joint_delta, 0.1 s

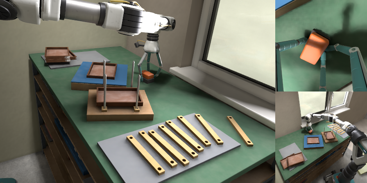R joints 45 80 -47 50 -96 86 -155, 404 -746 809, -8 0 -100, 53 -85 -5, 39, tips 0 -49 199, 7 12 195, -7 12 194. Torso joints 323. Base. Camera -722 -491 1290, 88 -16 -44, -14 -99 8

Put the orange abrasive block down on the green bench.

R503502501503499504501518t500492501i516506503m483506502 B500500500
